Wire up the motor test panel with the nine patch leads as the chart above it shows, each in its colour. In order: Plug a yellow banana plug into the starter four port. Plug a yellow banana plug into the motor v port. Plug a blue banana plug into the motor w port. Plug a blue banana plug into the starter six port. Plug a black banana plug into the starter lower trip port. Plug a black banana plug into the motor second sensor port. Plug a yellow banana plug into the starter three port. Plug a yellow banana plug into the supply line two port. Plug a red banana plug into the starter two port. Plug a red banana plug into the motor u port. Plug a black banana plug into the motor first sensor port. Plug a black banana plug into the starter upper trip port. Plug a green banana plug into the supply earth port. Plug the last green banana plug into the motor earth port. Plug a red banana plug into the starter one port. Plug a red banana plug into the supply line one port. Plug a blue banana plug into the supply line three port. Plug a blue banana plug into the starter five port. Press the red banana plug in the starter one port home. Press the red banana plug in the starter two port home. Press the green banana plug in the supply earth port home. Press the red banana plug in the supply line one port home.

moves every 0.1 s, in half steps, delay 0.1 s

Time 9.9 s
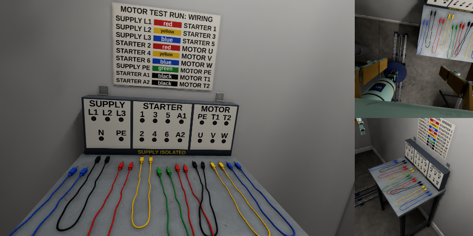C514 R415478303500600500599500512176e373327214

hold
B502500498
B509500494
B519500489
B529500483
B538500477
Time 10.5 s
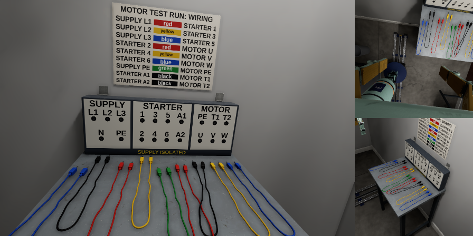C514 R418478306500600501599500510176e374327220

B546501472
B553503468
B559504465
B564505461
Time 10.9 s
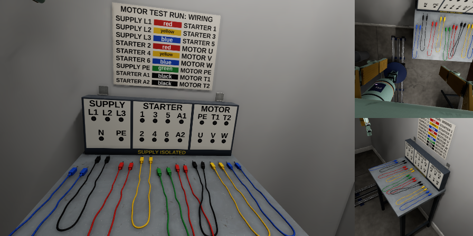C514 R427478319500600501600500502176e376327239

B567507459
B569510458
B569512458
B568514458
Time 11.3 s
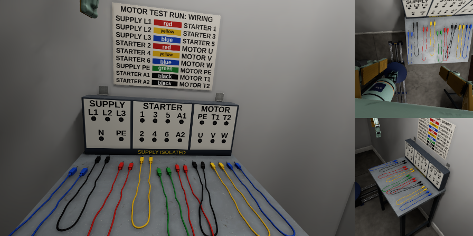C514 R441478339500600500599501489176e379328263

B566516459
B561517461
B556516464
B549516468
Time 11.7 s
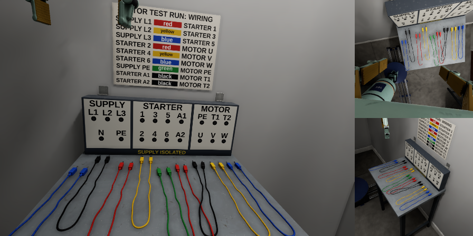C514 R450478352500600500598500479176e382328285

B542515473
B534513478
B525510483
B516507488
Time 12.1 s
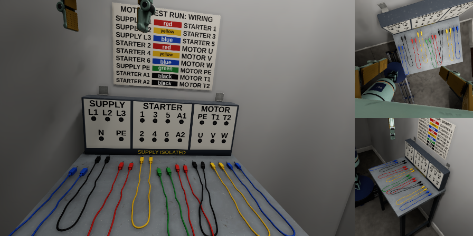C514 R457479361500600500596500472176e383328298

B508504495
hold
hold
hold
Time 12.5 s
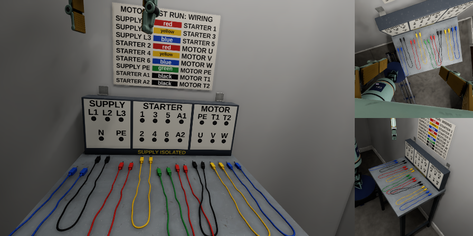C514 R457478363500600500595500470176e382328300

hold
hold
hold
R513512506500498500460
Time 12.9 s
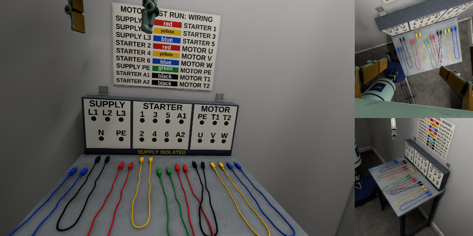C514 R457478363500600500595500470176e382327300

R529528512500496500460
R548550522503494501460
R558564526504492500460
R568572529504490498460
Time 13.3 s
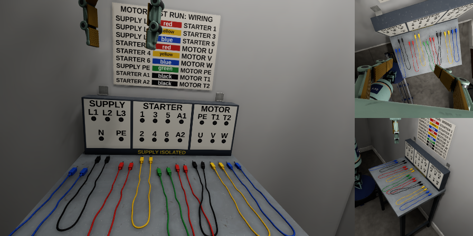C514 R465487367499600501597501474133e392332306

R570578530504488498460
R569578532506486498460
R571578532507486495460
R573578531509486494460
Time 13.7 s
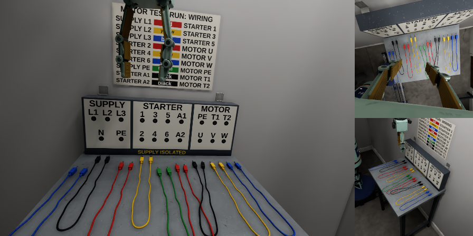C514 R481505374498600503599502485068e409342316

R570580530509484494460
R571578532509484496460
R569578532507484497500
R571578532507484495500
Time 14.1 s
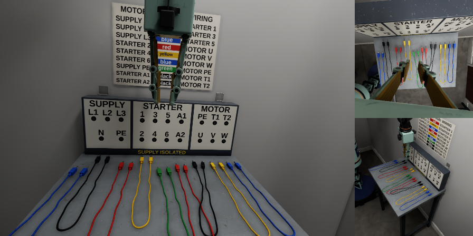C514 R494519379497600507600503495021e425355324

R571580532509484494500
R571578532509484494500
R573580531507486497500
R571580532507486495500
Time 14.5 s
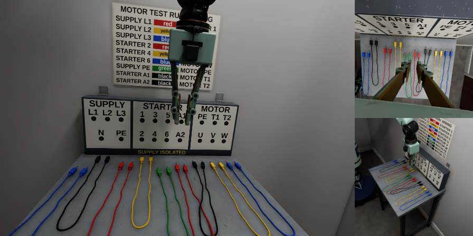C514 R508535386497599510600503506021e440369330

R570580530507488495500
R568578531507490495500
R570580530507492495500
R568582531
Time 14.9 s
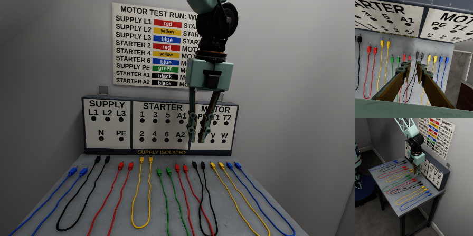C514 R522552392496599512599502514021e453387336

R566578529
R561574529
R553566524
R539548517
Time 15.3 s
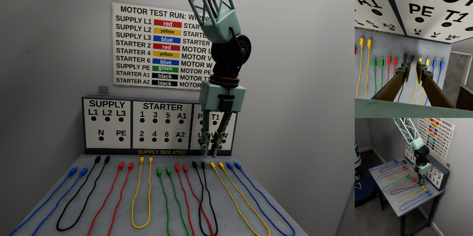C514 R534567397496599513599502515021e463404340

R525532509
R513516506
R508510503
hold
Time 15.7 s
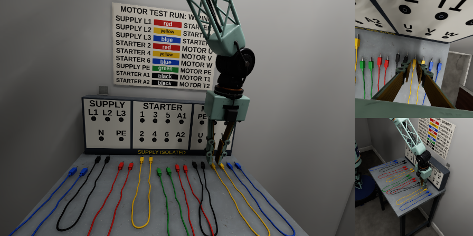C514 R538572399497599513599501515021e466409341

hold
hold
R500508500
R501518497
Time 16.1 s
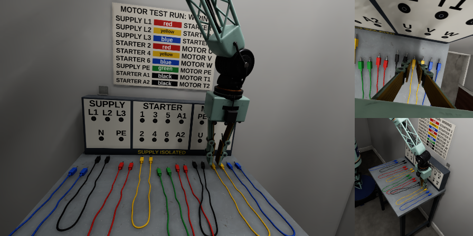C514 R538572399498599514599500514021e466409341

R501524497
R500520500
R500514500
R500510500
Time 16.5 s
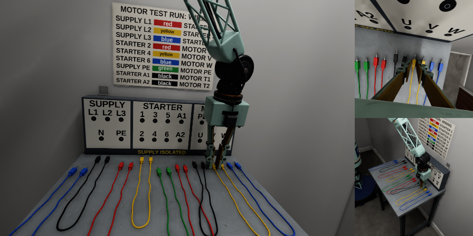C514 R538577398498599514599500515021e467412342

hold
R500502500500502500490
R500502500500502500490
R500502500500500500490
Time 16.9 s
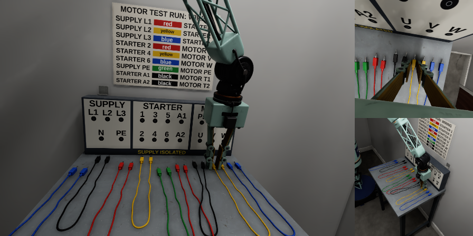C514 R538577398498599514599500514013e467412342

R500502500500500500487
hold
hold
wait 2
R496484502
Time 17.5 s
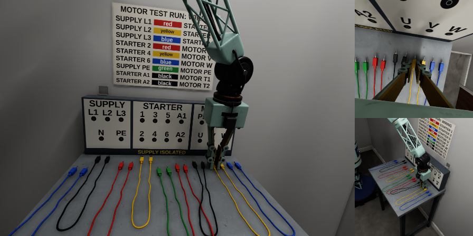C514 R538577398498599514599500514012e467412342

R486466502
R460450501
R434452503
R411462504
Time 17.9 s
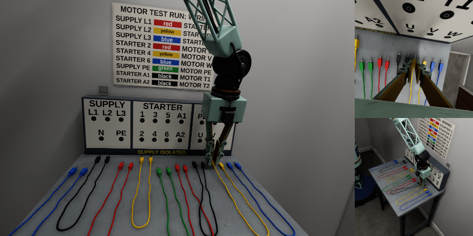C514 R533570399499599514599499513012e461402341

R401472506
R395480506
R394480504498502505500
R394480504
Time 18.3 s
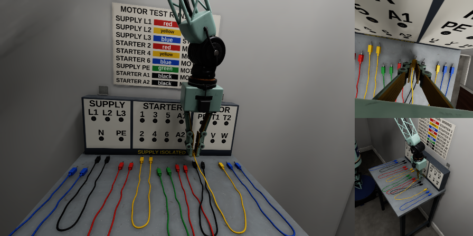C514 R513565400500599514599498513012e450389344

R394482504
R396484505
R403486505
R424492505
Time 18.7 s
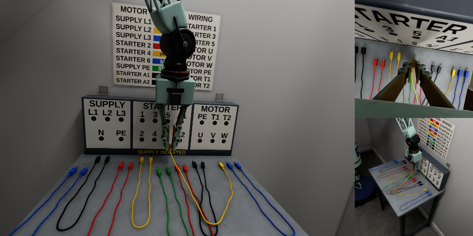C514 R491561401500599514599498512012e438379346

R448498504
R474504511
R490508517
R497508519
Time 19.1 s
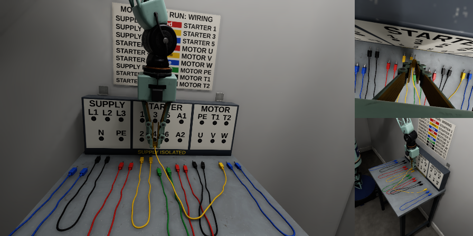C514 R482560402499599514599500512012e435378349

R499504513
R500498506
hold
R500500500502500499500
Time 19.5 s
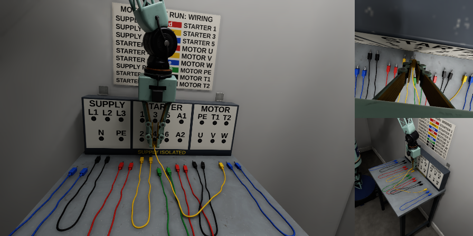C514 R482561404498599514599500513012e435379350

hold
hold
R497500510496500500500
R497500519493500499500
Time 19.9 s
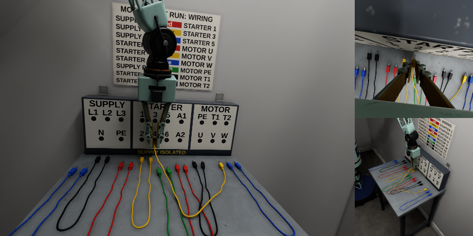C514 R481561404498599514599500513012e435379350

R497500520493500499500
R498500516
R499500513
R497502514
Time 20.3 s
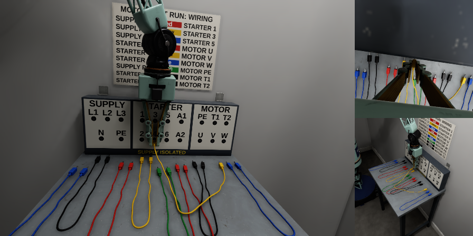C514 R481561408499599510599500513012e433380353

hold
hold
R499502503
hold
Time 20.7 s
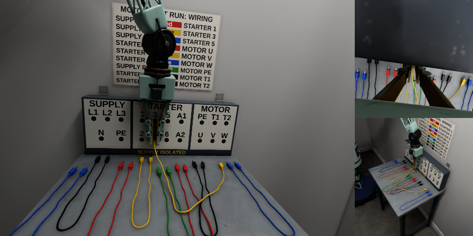C514 R481561409499599511599500513012e433380353

hold
R500502504503500501500
R499502509504500500500
R499502513
R498500516
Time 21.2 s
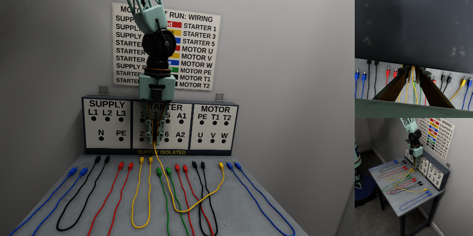C514 R481561410499599512599500512012e433380354

R497500519
R499500518
R499500509
R501500497
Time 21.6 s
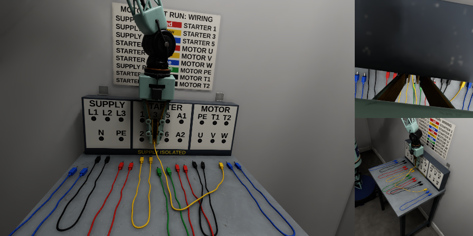C514 R480561412499599511599500512012e433381355

R500500496
R501500497500500500500
hold
hold
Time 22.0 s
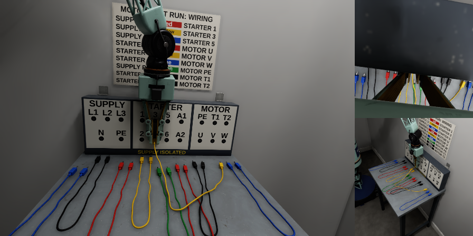C514 R480561412499599512599499512012e433380354

R499500498501500502510
hold
R499498498497500499500
hold
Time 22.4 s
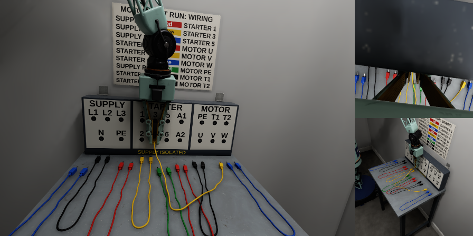C514 R480561412498599513599500512018e433381354

R500498500
R501484497
R502468495
R514460492
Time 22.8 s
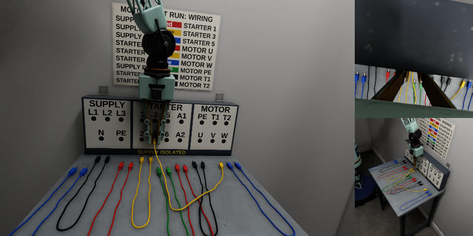C514 R481559411499599513599500512022e432378353

R529468492500502500497
R559486491501504502500
R582502488501506502500
R599520484500510500500
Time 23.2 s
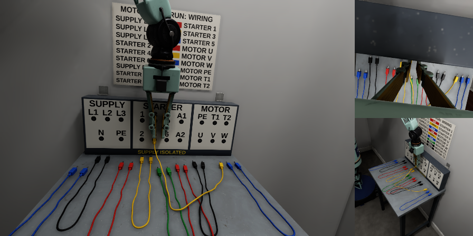C514 R489554410499599513599500511019e436379349

R601524483500512500500
R603528482501514497500
R605530483501516497500
R602530485503514497500
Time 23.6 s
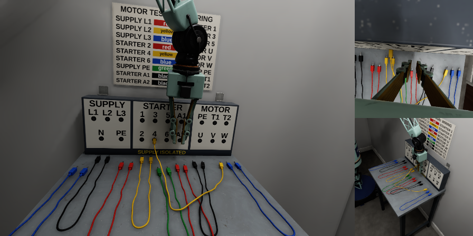C514 R510559406499599513600501502019e449390346

R601530483503514497500
R601532483501512497500
R601532483500510496500
R590534487
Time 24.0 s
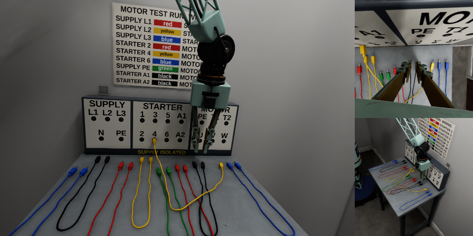C514 R530565402499599513600502493019e460402343

R575530487
R553524493
R535518495
R518514497
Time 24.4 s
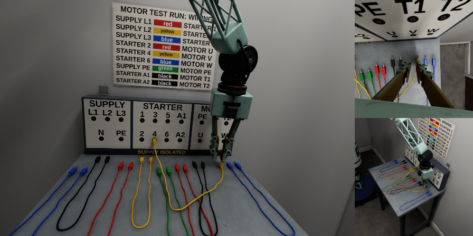C514 R544570400500599513600502492019e467412341

R508510499
R503504501501500497500
hold
hold
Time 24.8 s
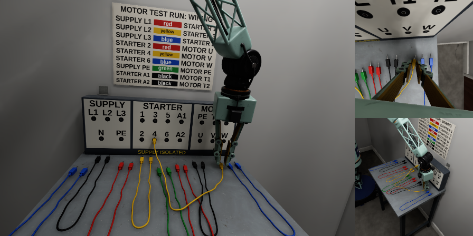C514 R546572400501599514600500492019e468413341

hold
R500510500
R500518500
R500522500
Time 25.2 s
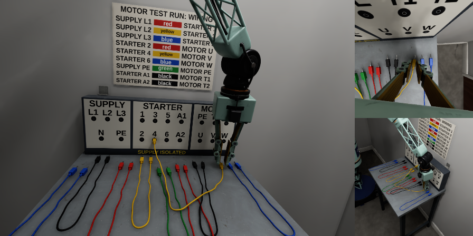C514 R546573400501599514600500492019e468414342

R500518500
R500514500500502500500
R500512500
hold
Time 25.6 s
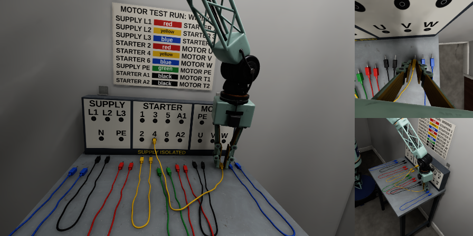C514 R546577400501599514600500491019e469416342

hold
R500500500500500500481
hold
hold
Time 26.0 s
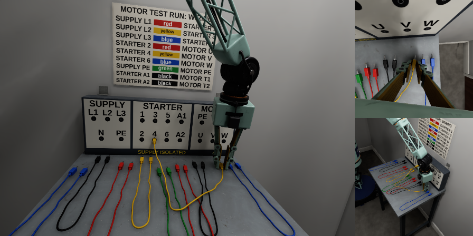C514 R546577400501599514600500491013e469416342

hold
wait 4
R498484505500496500500
R496466510500492500500
R493450520500482500500
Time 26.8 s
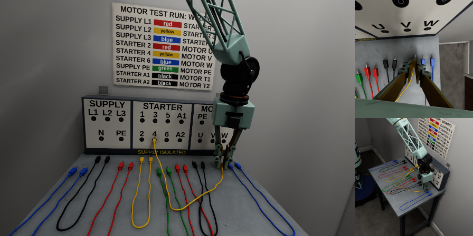C514 R546574401501599514600500494012e468414342

R490448528500474500500
R488450535498474501500
R488452539500480500500
R491470536
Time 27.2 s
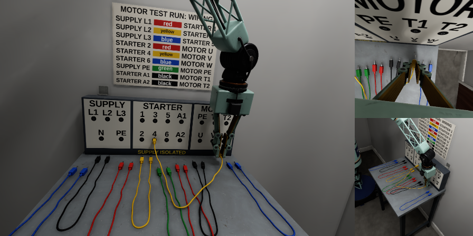C514 R543563408499599513599499510012e464410344

R492484529501496502500
R497492519
R498496512
hold
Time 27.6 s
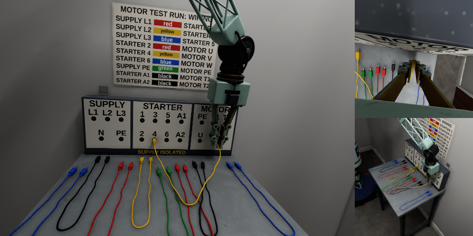C514 R542561412498599513599500512012e463410347

hold
hold
hold
R499502507
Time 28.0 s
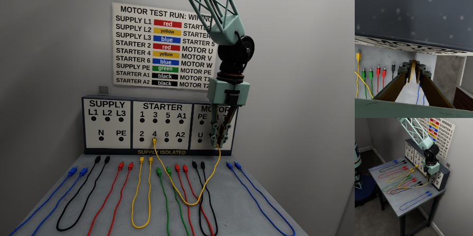C514 R542561412498599514599500512012e463410346

R497502514
R497502519
R499500518
R499500518
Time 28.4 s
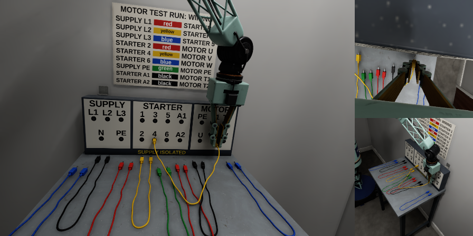C514 R542561415498599513599500512012e463412348

R497500519
R497498520
R498498522
R499500518
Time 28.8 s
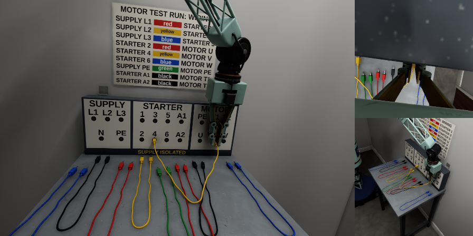C514 R541561418498599513599500512012e462413350

R499500518
R500500511
R502500499
hold
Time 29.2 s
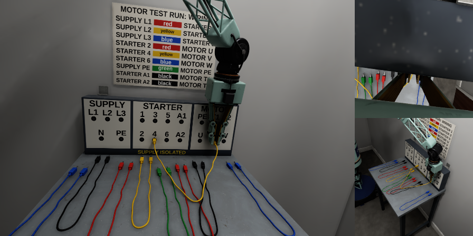C514 R541561419498599513599500512012e462413351

hold
hold
R500498500500500500510
hold
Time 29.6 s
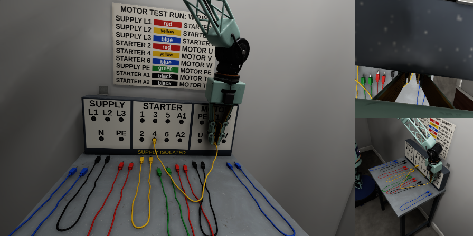C514 R541561419498599513599500512012e462413351

hold
hold
R499498498
R500484496
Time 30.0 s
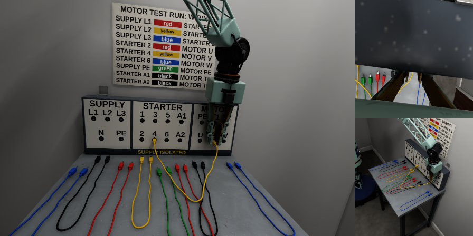C514 R541561419498599514599500512022e462413350

R501468493
R507462486
R516470476
R536488455
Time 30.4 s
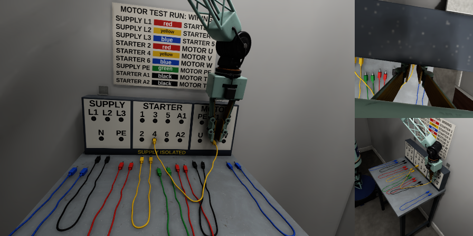C514 R542555417499599514599500512022e461409348

R549502439500498500500
R553526433
R544550443
R530568462
